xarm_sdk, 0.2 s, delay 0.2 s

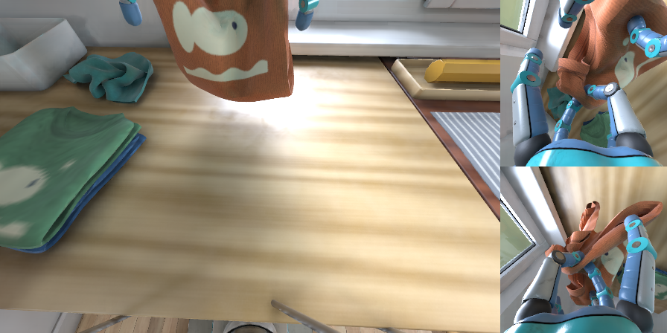R 435 -17 208, 49 19 -85, -53 84 -12, 0, tips 0 -8 122, 76 0 122, 0 6 119, -76 0 122. L 437 92 219, 54 -11 -83, -31 -95 -7, 2, tips 0 9 120, 76 0 122, 0 -6 120, -83 0 119. Base. Head 0 56. Camera 148 0 239, 56 0 -83, 0 -100 0
right.set_servo_cartesian([435.4, -17.3, 207.6, -172.1, 30.7, -143.7])
right.set_gripper_position(3)
right.move_thumb(0.0, -7.7, 121.5)
right.move_index(75.7, 0.0, 121.6)
right.move_middle(0.0, 6.1, 118.6)
right.move_ring(-75.7, 0.0, 121.6)
left.set_servo_cartesian([436.9, 92.4, 219.3, -174.9, -33.1, -20.7])
left.set_gripper_position(11)
left.move_thumb(0.0, 8.9, 120.3)
left.move_index(75.6, 0.0, 121.7)
left.move_middle(0.0, -6.1, 120.0)
left.move_ring(-82.6, 0.0, 119.1)
base.move(0.0, 0.0, 0.0)
head.move(0.1, 56.1)

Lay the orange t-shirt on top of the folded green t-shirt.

right.set_servo_cartesian([435.3, -17.3, 207.4, -172.1, 30.6, -143.6])
right.set_gripper_position(0)
right.move_thumb(0.0, 10.2, 109.1)
right.move_index(75.8, 0.0, 121.5)
right.move_middle(0.0, -14.6, 103.6)
right.move_ring(-75.9, 0.0, 122.0)
left.set_servo_cartesian([436.8, 92.5, 219.1, -174.9, -33.1, -20.7])
left.set_gripper_position(0)
left.move_thumb(0.0, -6.6, 109.5)
left.move_index(76.4, 0.0, 121.7)
left.move_middle(0.0, 16.6, 102.2)
left.move_ring(-84.7, 0.0, 117.0)
base.move(0.1, 0.0, 0.0)
head.move(0.1, 55.1)
